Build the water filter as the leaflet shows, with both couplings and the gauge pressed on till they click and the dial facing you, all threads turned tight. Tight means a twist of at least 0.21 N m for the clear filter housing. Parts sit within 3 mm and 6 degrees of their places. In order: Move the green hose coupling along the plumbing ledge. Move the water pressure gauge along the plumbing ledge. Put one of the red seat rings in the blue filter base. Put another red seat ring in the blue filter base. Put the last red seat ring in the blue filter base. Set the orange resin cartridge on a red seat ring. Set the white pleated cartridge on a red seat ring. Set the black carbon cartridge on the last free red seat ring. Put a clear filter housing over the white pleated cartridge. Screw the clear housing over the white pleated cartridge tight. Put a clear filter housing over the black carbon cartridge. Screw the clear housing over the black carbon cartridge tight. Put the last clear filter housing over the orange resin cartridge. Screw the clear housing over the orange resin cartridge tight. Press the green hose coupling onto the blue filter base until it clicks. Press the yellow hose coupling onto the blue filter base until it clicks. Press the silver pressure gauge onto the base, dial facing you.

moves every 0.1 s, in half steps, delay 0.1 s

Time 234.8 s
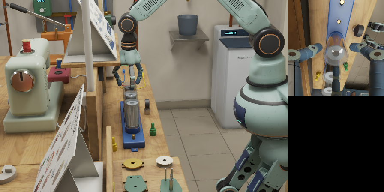C522 R483656666500600499596500474067t500458646i536521646m464521646e553542664

hold
Rt500511500i490494500m510494500
Rt500505499i494497499m506497499
Rt500503500i497499500m503498500
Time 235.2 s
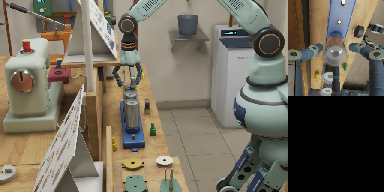C522 R483656666500600499597500474056t500464646i531518646m469518646e553543664

Rt500502500i498499500m502498500
Rt500511498i488493497m512492497
Rt500518495i478488492m521487492
Rt500521493i475486489m525485489
hold
R500500500500524500500
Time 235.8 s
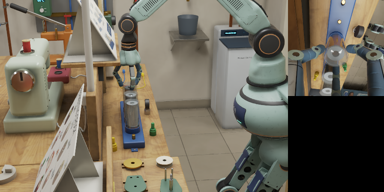C522 R483656666500600499597500474053t500465646i529516646m470518646e553543664

R500500500500568500500
R500500500500602500500
R500500500500610500500
R500500500499612498500
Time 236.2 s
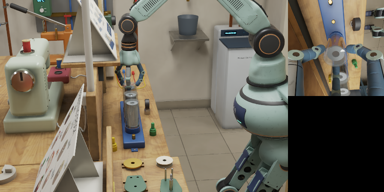C522 R483656666500600500569500427053t500466646i529517646m470518646e553542664

R500500500499610498500
R498500501500612500500
R500500500500612500500
R500500500498610501500
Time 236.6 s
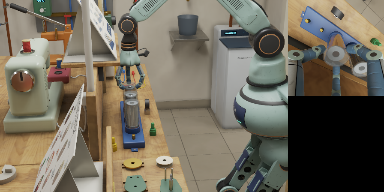C522 R483656666500600500483500401053t500466646i529517646m470518646e553543664

R498500501497612499500
R498500501499610498500
R498500501500610500500
R499500503498610501500
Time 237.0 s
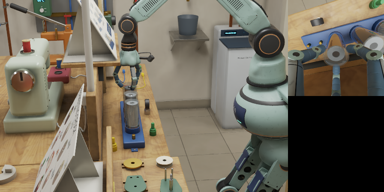C522 R483656666500600500421500438053t500466646i529516646m470518646e553543664

R499500503498610501500
R499500503500612500500
R501500502500610500500i475487489m523483489
R501500502498610501500
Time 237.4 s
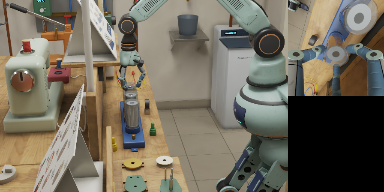C522 R483656666500600500404500527053t500466646i530516646m470518646e553543664

R501500502498610501500
R501500502498610501500
R501500502498612501500
R501500502500612500500
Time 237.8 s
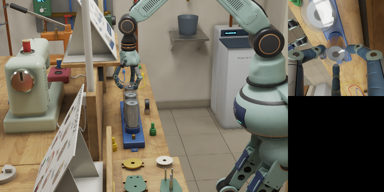C522 R483657666500600499455500589053t500466646i529517646m470517646e553543664

R501500502499610498500
R501500502498610501500
R503500501500612500500
R503500501500610500500
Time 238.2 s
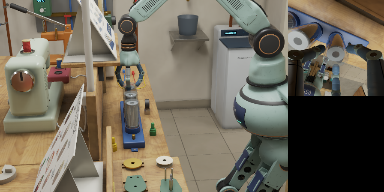C522 R483657666500600499535501594053t500465646i529517646m470517646e553543664

R500500500500612500500
R502500499500612500500
R502500499500612500500
R500500500500586500500
